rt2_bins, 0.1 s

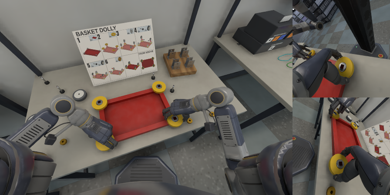R 340 -140 39, 0 0 -100, 19 98 0, 70, tips 15 5 124, 24 88 126, 6 91 125, -10 43 56, -22 42 51. L 232 182 41, -1 0 -100, 44 90 0, 69, tips 14 -4 124, 24 -88 125, 6 -87 125, -10 -43 56, -22 -42 51. Base. Head 0 57. Camera 102 1 597, 54 0 -84, 0 -100 0

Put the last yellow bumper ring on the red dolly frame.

0 128 128 128 128 128 128 109 128 118 130 128 133 128 128 133 129 128 128 128 128 128 128 128 128 128 128 128 128 112 128 138 129 128 123 128 129 124 130 128 128 128 128 128 128 128 128 128 128 128
